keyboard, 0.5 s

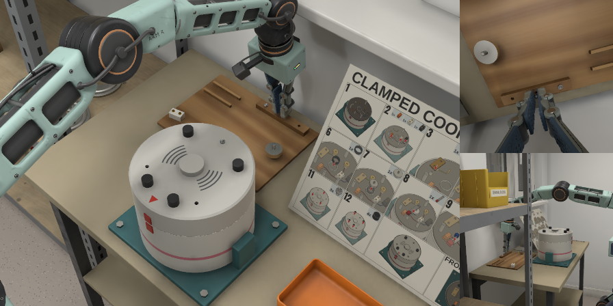R 88 984 985, 10 99 10, -74 1 67, 8. Base. Camera 1754, -1 75 66, 100 2 0

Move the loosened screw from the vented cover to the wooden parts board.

> d1 f11 x8
